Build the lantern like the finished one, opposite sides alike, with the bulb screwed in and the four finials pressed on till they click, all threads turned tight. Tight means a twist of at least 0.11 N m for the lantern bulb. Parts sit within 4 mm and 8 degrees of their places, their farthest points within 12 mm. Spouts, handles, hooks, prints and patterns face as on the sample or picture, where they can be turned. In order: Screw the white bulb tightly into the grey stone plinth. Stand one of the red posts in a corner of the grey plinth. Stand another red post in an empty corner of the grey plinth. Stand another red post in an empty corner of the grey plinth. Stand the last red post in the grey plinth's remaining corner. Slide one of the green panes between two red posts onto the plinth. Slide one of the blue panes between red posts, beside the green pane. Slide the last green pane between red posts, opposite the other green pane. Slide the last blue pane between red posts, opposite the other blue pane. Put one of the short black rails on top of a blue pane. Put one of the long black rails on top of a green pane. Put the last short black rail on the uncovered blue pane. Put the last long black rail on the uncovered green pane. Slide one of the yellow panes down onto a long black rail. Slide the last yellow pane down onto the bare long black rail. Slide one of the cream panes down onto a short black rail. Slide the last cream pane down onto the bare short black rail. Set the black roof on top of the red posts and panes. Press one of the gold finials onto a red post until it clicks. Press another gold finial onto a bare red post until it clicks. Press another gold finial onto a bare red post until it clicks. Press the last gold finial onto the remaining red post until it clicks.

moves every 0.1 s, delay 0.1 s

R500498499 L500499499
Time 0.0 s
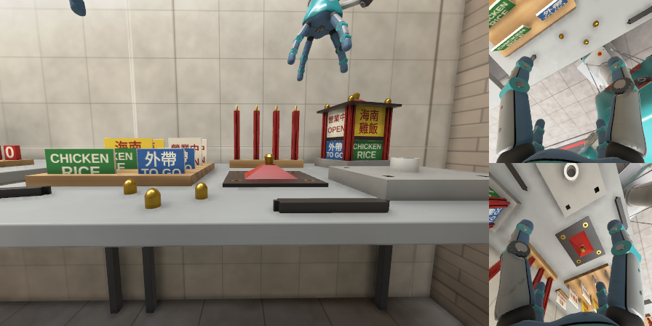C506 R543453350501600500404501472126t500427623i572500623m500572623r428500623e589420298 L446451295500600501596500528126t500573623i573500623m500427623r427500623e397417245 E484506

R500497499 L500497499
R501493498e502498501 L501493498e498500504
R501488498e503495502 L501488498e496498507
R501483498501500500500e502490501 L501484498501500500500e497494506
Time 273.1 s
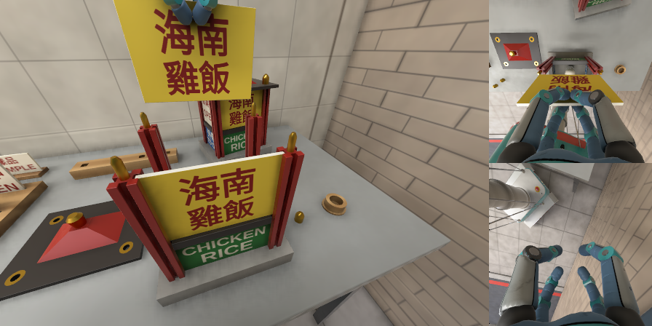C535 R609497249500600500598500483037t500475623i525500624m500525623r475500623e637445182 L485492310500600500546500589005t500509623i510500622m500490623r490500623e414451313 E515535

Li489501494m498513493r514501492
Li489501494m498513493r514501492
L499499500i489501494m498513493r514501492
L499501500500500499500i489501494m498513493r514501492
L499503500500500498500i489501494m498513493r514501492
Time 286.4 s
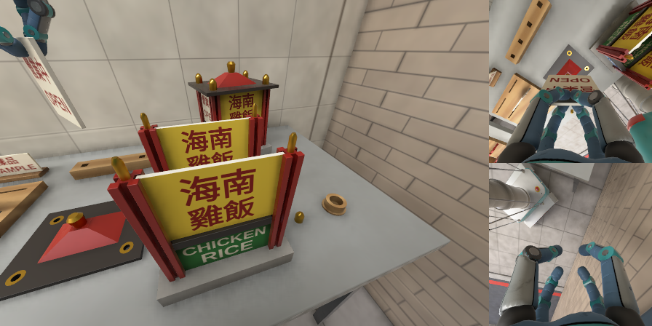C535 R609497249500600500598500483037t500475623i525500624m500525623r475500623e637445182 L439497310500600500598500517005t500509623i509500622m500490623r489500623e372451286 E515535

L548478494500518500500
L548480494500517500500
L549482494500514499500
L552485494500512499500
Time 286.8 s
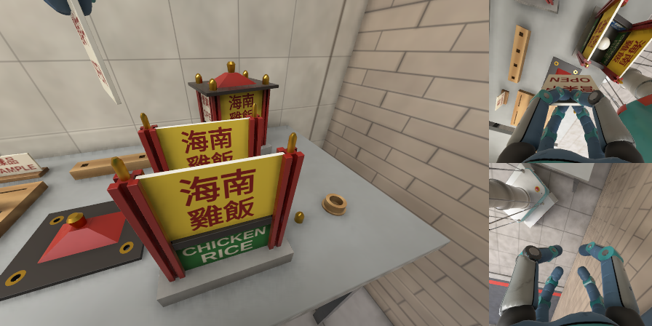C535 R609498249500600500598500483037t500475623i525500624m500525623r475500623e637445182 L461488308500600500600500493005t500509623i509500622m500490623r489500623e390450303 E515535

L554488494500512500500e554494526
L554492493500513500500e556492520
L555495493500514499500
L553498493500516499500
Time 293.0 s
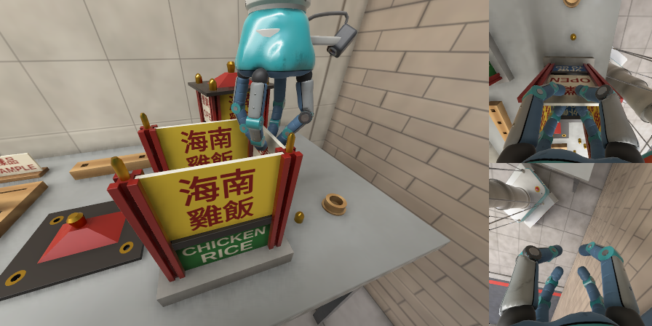C535 R609497249500600500598500483037t500475623i525500624m500525623r475500623e637445182 L508526303500600498590499456024t500519623i519500623m500481623r481500623e436471317 E515535

L500486499
L499475500
L499464500
L500462500
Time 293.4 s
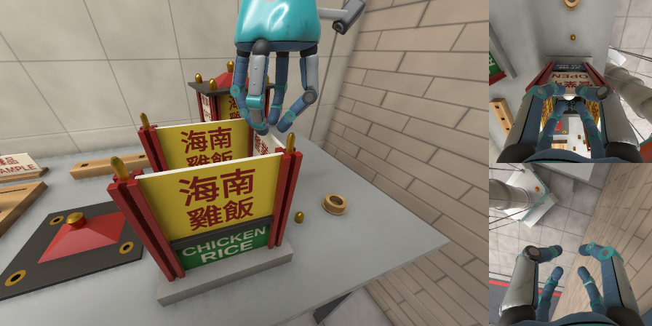C535 R609497249500600500598500483037t500475623i525500624m500525623r475500623e637445182 L507516303501600498590499456024t500519623i519500623m500481623r481500623e436465317 E515535

L500470499
L500481499
L500491500
hold
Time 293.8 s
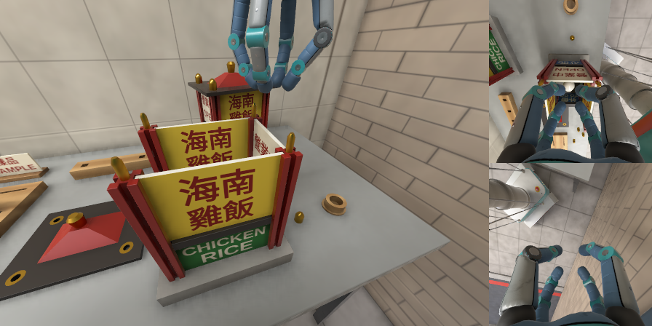C535 R609497249500600500598500483037t500475623i525500624m500525623r475500623e637445182 L508507303501600498590499456024t500519623i519500623m500481623r481500623e436461316 E515535

hold
hold
B500500503
B500500513
B500500528
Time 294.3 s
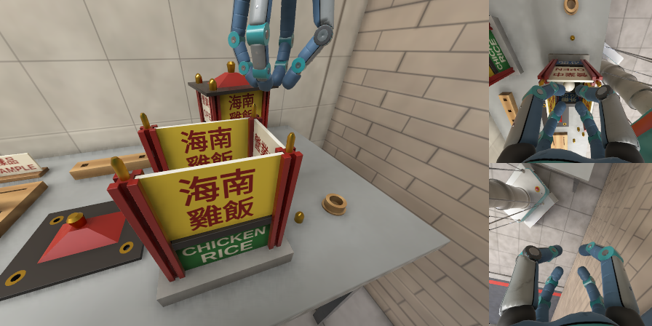C535 R609497249500600500598500483037t500475623i525500624m500525623r475500623e637445183 L508507303501600498590499456024t500519623i519500623m500481623r481500623e436460316 E515535

R499499500 L498499499 B500501542
B500502553
B500503563
R500499501 B500504570
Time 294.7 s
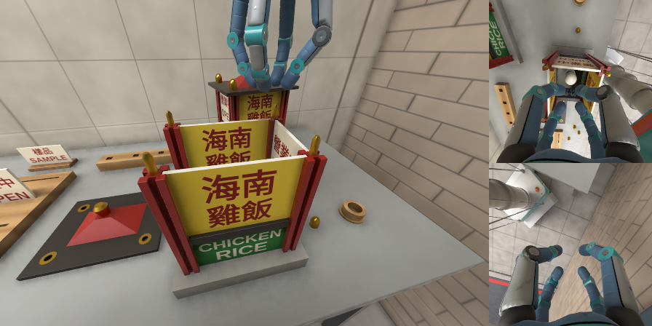C535 R609498250500600500598500483037t500475623i525500624m500525623r475500623e638445186 L507507303501600498590499456024t500519623i519500623m500481623r481500623e434460315 E515535

L500498500500499500500 B500506573
L499499500 B500508573
B500510572
L500499500 B499512565
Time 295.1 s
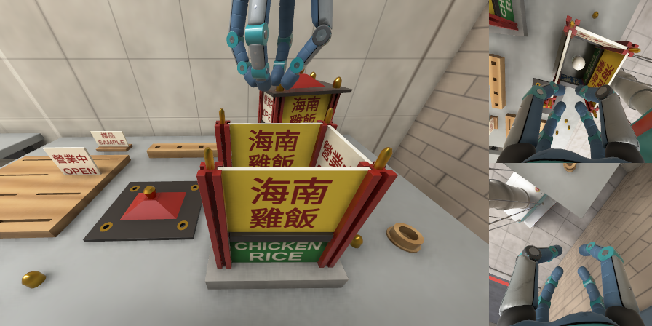C535 R609498250500600500598500483037t500475623i525500624m500525623r475500623e638445187 L507507303501600498590499457024t500519623i519500623m500481623r481500623e433460315 E515535

B499515555
B498517544
B497519530
R500499498 B497520520
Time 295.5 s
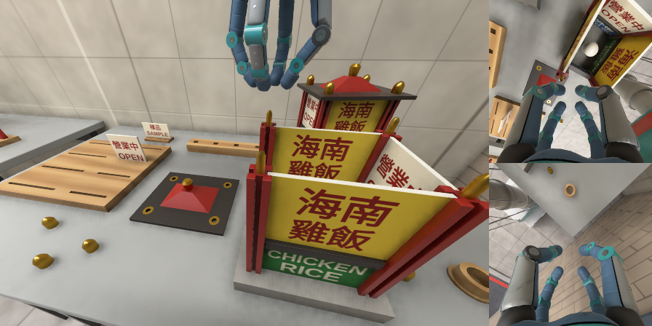C535 R609498250500600499598500483037t500475623i525500624m500525623r475500623e637445184 L507507303501600498590499457024t500519623i519500623m500481623r481500623e435460315 E515535

L500498497500501500500 B495521512
R499498498 B489522503
L500498498 B483521506
B485520519
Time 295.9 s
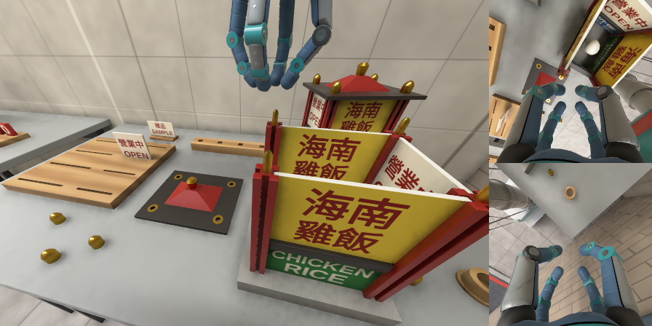C535 R609498249500600499598500483037t500475623i525500624m500525623r475500623e636445181 L507507303501600498590498456024t500519623i519500623m500481623r481500623e436460315 E515535

hold
hold
hold
hold
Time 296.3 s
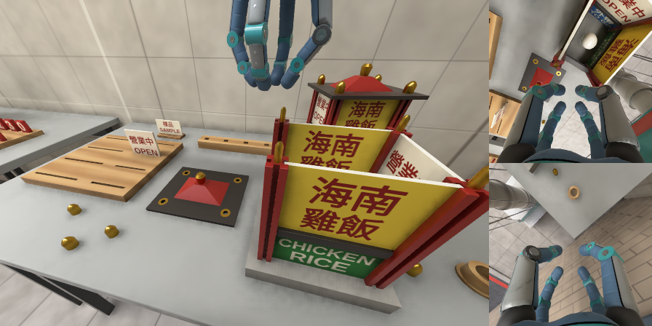C536 R609497250500600499598500483037t500475623i525500624m500525623r475500623e637445182 L507507303501600498590498456024t500519623i519500623m500481623r481500623e436460315 E515535

L500497495
hold
hold
hold
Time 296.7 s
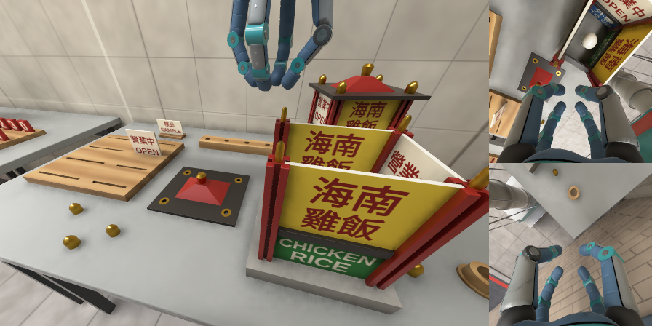C535 R609497250500600500598500483037t500475623i525500624m500525623r475500623e637445182 L507507303501600498590498456024t500519623i519500623m500481623r481500623e436460316 E515535

hold
hold
L494500505t500502500i501500500m500498500r498500500 B500500500
L486501509
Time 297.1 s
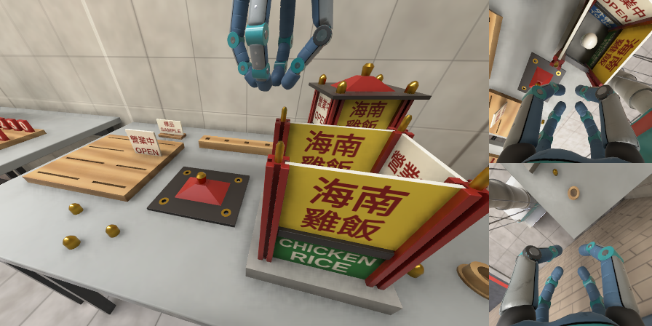C535 R609497250500600500598500483037t500475623i525500624m500525623r475500623e637445183 L507507303501600498590499456024t500519623i519500623m500481623r481500623e435461316 E515535

L477503515500497500500
L473505518500494500500i501500500
L471506520500489500500
L470507521500485500500
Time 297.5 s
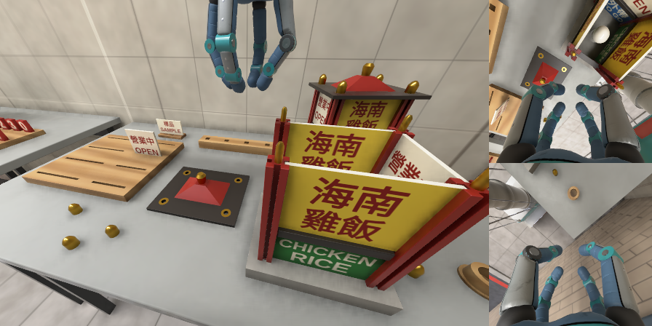C535 R609497250500600500598500483037t500475623i525500624m500525623r475500623e637445183 L497509310501600498592498462028t500520623i520500623m500479623r479500623e423462316 E515535

L466508524500483501500
L461509527501484501500
L458510529501485500500
L457510530500486500500
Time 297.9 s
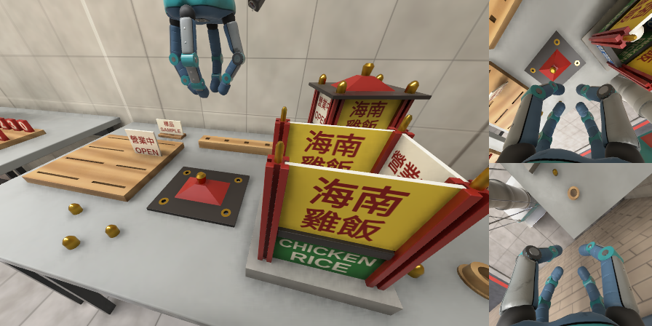C535 R609497250500600500598500483037t500475623i525500624m500525623r475500623e637445183 L481514321501600499599499485028t500521623i521500623m500479623r479500623e407464313 E515535

L457510531500486500500
L458510530501485500500
L458510530501485501500
L458510530500486501500
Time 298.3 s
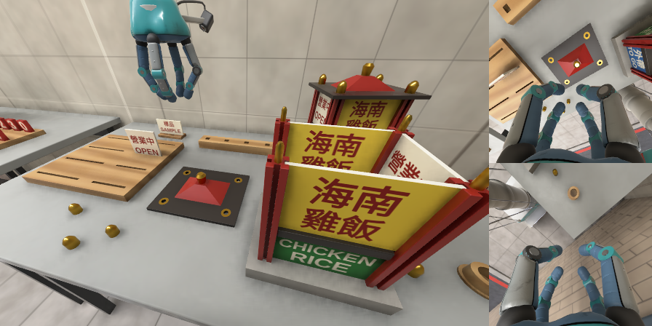C535 R609497250500600500598500483037t500475623i525500624m500525623r475500623e637445183 L463519335501600499600499507028t500521623i521500623m500479623r479500623e394466307 E515535

L458510530500486500500
L458510530501485500500
L457510530501485500500
L459510530500485501500
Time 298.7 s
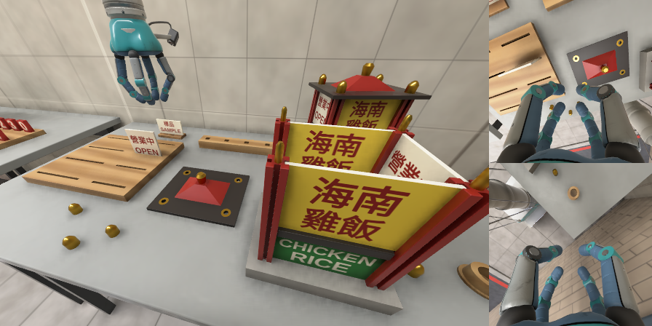C535 R609497250500600500598500483037t500475623i525500624m500525623r475500623e637445183 L444524348501600499596500528028t500521623i521500623m500479623r479500623e386467303 E515535

L464508526500484501500
L469507522501483500500
L471507521501487500500e498500499
L472507520501492500500
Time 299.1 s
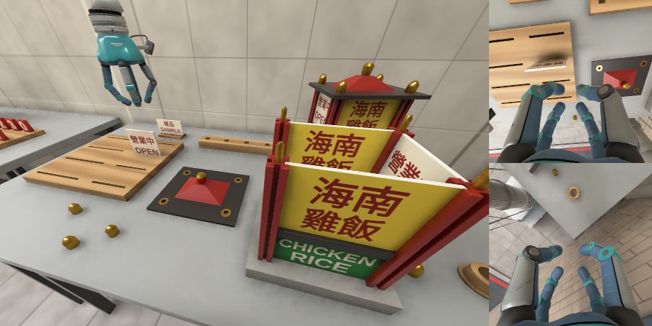C535 R609497250500600500598500483037t500475623i525500624m500525623r475500623e637445183 L428528358501600500586500550028t500521623i521500623m500479623r479500623e384468301 E515535

L477505517
L483504512
L492502505500500501500
L498500501
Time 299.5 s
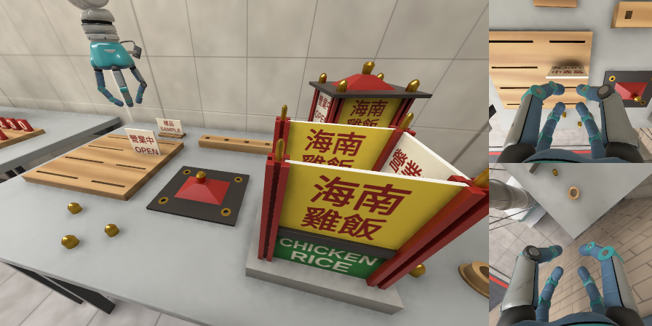C535 R609497250500600500598500483037t500475623i525500624m500525623r475500623e637445183 L419530365500600500584500554028t500521623i521500623m500479623r479500623e385469302 E515535

hold
hold
L500506499
L500514499
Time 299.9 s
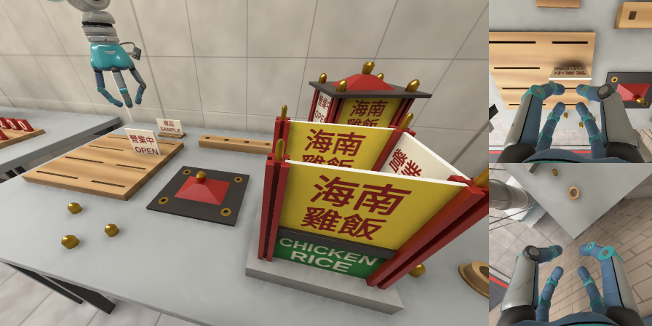C535 R609497250500600500598500483037t500475623i525500624m500525623r475500623e637445183 L419530365500600500584500554028t500521623i521500623m500479623r479500623e385469302 E515535

L499526498500500499500
L498533498
L498533498
L499528499
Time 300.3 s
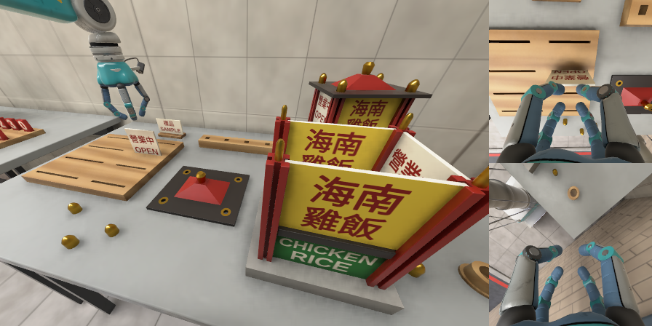C535 R609497250500600500598500483037t500475623i525500624m500525623r475500623e637445183 L419543365500600500584500554028t500521623i521500623m500479623r479500623e385475302 E515535

L500522499
L500517499
L500508499
hold
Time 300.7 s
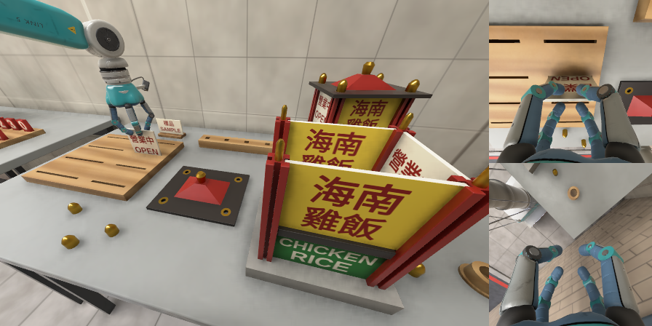C535 R609497250500600500598500483037t500475623i525500624m500525623r475500623e637445183 L419552364500600500584500554028t500521623i521500623m500479623r479500623e386479302 E515535

hold
L500499500t500496500i496500500m500504500r504500500
L500499500t500495500i495500500m500505500
Li495500500m500505500r504500500
Lt500495500i495500500m500505500r505500500
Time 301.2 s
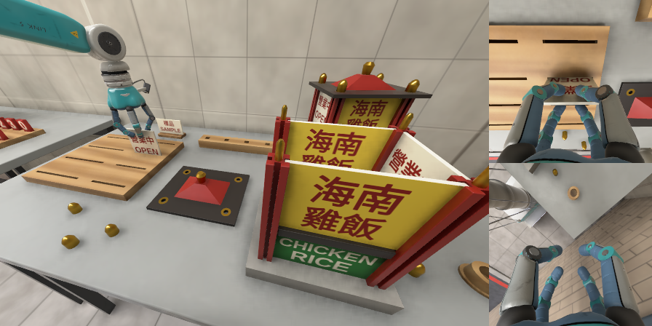C535 R609497250500600500598500483037t500475623i525500624m500525623r475500623e637445183 L419552365500600500584500554021t500517623i517500623m500482623r482500623e386479302 E515535

Lt500495500i495500500m500505500r505500500
Lt500495500i495500500m500505500r505500500
Lt500495500i494500500m500506500r505500500
Lt500495500i494500500m500506500r505500500
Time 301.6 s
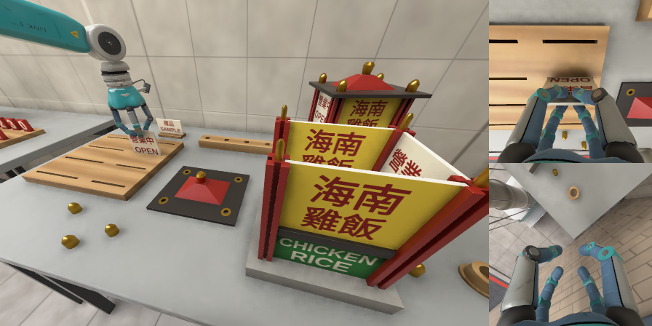C535 R609497250500600500598500483037t500475623i525500624m500525623r475500623e637445183 L419552365500600500584500554011t500511623i512500624m500487624r487500623e386479302 E515535

Lt500501500i494500500m500501500r501500500
Lt500497498i495500497m500506497r505500497
Lt500493495i490500493m500511493r510500494
Lt500490494i487500491m500515491r514500492
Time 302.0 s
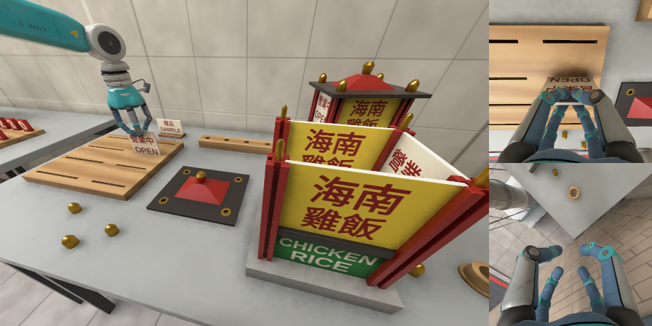C535 R609497250500600500598500483037t500475623i525500624m500525623r475500623e637445183 L419552365500600500584500554008t500510623i510500624m500489624r488500623e386479302 E515535

Lt500491495
hold
Lm500513493
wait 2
L500490499
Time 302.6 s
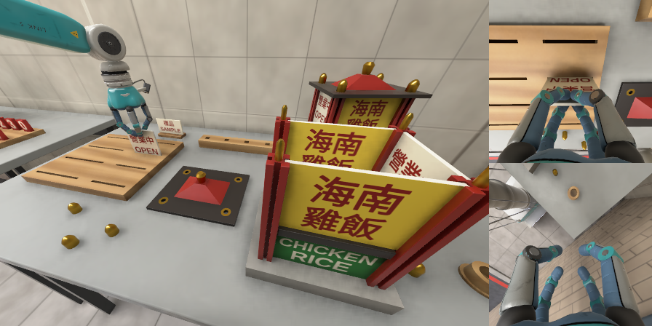C535 R609497250500600500598500483037t500475623i525500624m500525623r475500623e637445183 L419552365500600500584500554006t500509622i509500623m500490623r490500622e386479302 E515535

L502481498
L511473491
L521470483500502500500
L523474482500509500500
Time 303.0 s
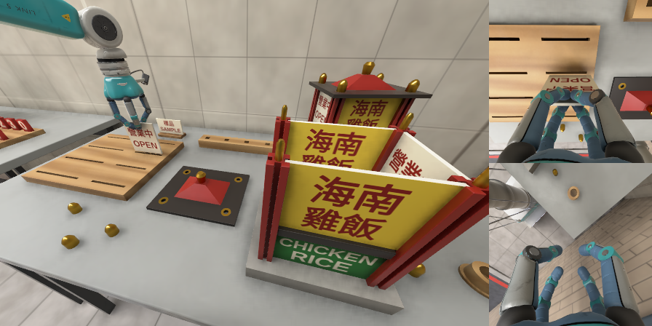C535 R609497250500600500598500483037t500475623i525500624m500525623r475500623e637445183 L424542361501600500585499553006t500509622i509500623m500490623r490500622e384474301 E515535

L522481483500515500500
L524482481500518500500
L528480477500519500500
L533476474500519500500
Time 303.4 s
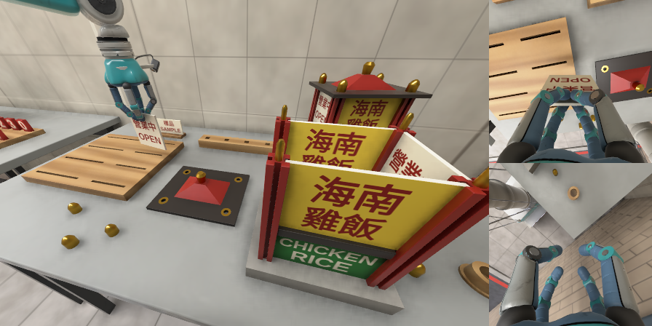C535 R609497250500600500598500483037t500475623i525500624m500525623r475500623e637445183 L434535353500600500595500531006t500509622i509500623m500490623r490500622e384471301 E515535

L536474473500519500500
L538474472499519500500
L538475471499518500500
L537475472500518500500
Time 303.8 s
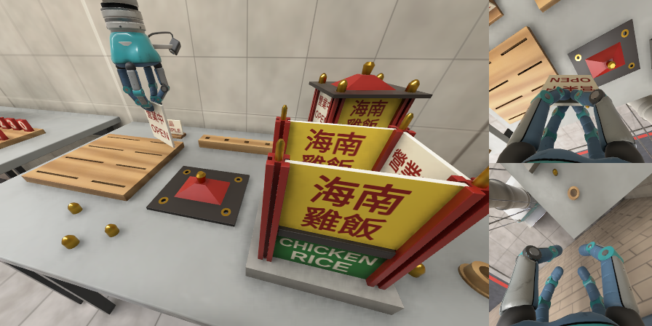C535 R609497250500600500598500483037t500475623i525500624m500525623r475500623e637445183 L451524341500600500600500503006t500509622i509500623m500490623r490500622e389467304 E515535

L537474472500519500500e519490511
L537474472500519500500e522489511
L537475472500518500500e523490511
L537476472500518500500e526489511
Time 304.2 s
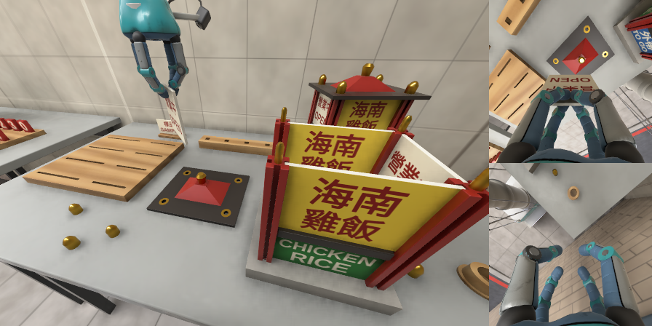C535 R609498250500600500598500483037t500475623i525500624m500525623r475500623e637445183 L467514330500600500597500475006t500509622i509500623m500490623r490500622e398463309 E515535

L537475472499519500500e529489511
L537474472499519500500
L537474472500518500500
L537475472500519500500
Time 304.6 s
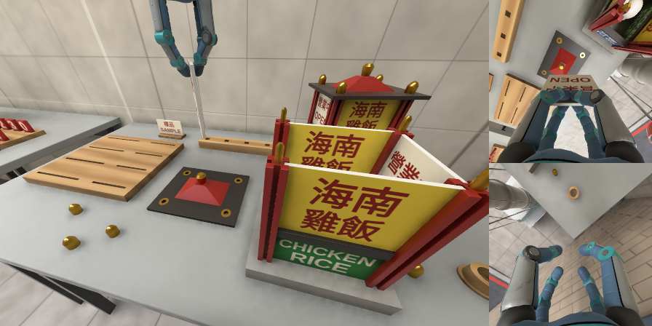C535 R609498250500600500598500483037t500475623i525500624m500525623r475500623e637445183 L484504318500600500586500449006t500509622i509500623m500490623r490500622e412459314 E515535

L536475473500519500500
L534477475500518499500
L530479477500518499500
L524484482500519500500
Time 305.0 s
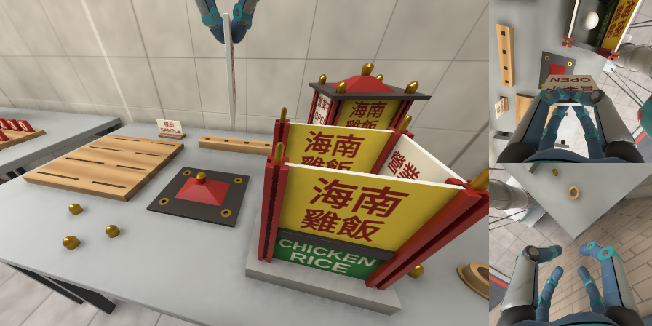C535 R609498250500600500598500483037t500475623i525500624m500525623r475500623e637445183 L499494307500600500569500427006t500509622i509500623m500490623r490500622e428454315 E515535

L519488486500518500500
L522490483500512500500
L526492480500507500500
L521500484
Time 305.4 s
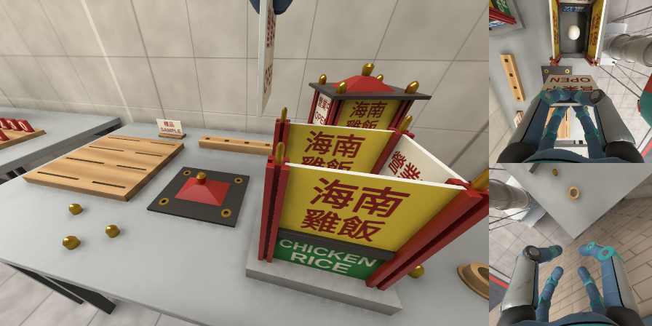C535 R609498250500600500598500483037t500475623i525500624m500525623r475500623e637445183 L509490300500600500553500415006t500509622i509500623m500490623r490500622e440451314 E515535

L512508490
L504507496500500499500
hold
hold
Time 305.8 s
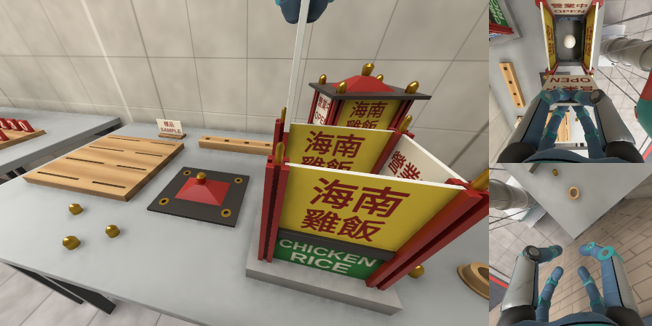C535 R609498250500600500598500483037t500475623i525500624m500525623r475500623e637445183 L512493297500600500552500415006t500509622i509500623m500490623r490500622e443452314 E515535

hold
hold
Lt500493497i487501493m500514492r511501494
L499500499
L499502500500499501500
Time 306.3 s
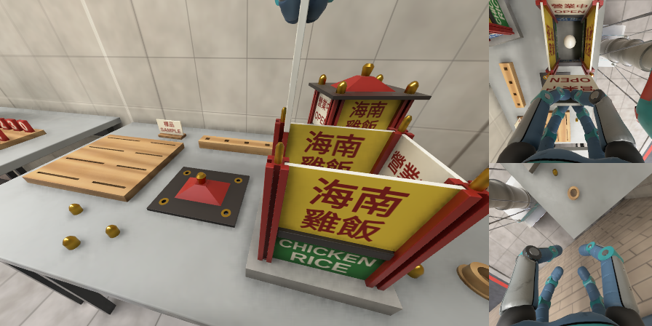C535 R609498250500600500598500483037t500475623i525500624m500525623r475500623e637445183 L512493297500600500552500415006t500509623i509500623m500490623r490500622e443452314 E515535

L498503501
L498504500500499500500
L498504500500499500500
L498504500
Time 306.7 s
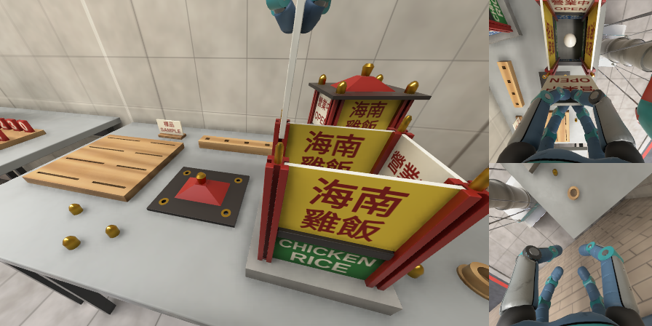C535 R609498250500600500598500483037t500475623i525500624m500525623r475500623e637445183 L511495298500600500554500416006t500509623i509500623m500490623r490500622e442454315 E515535

L499504500
L500504499
L500504499
L500504499
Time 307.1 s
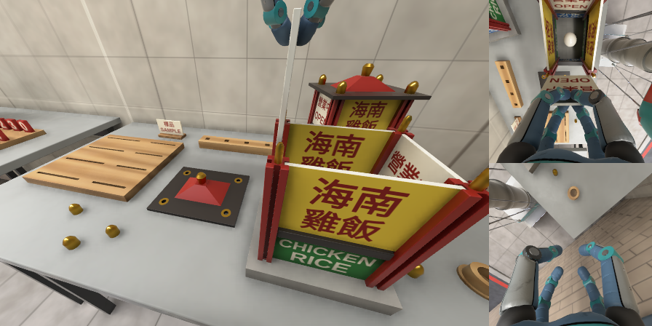C535 R609498250500600500598500483037t500475623i525500624m500525623r475500623e637445183 L511498298499600500554500416006t500509623i509500623m500490623r490500622e442455315 E515535

L500504499
L500504499
L499504499
L499504499
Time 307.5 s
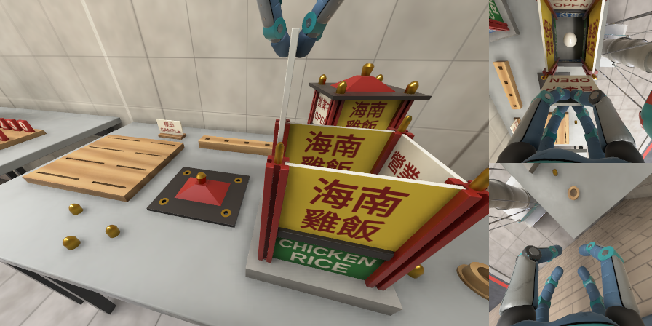C535 R609498250500600500598500483037t500475623i525500624m500525623r475500623e637445183 L511500298499600500554500416006t500509623i509500623m500490623r490500622e442456315 E515535

L499504500
L500505499
L500503499
hold
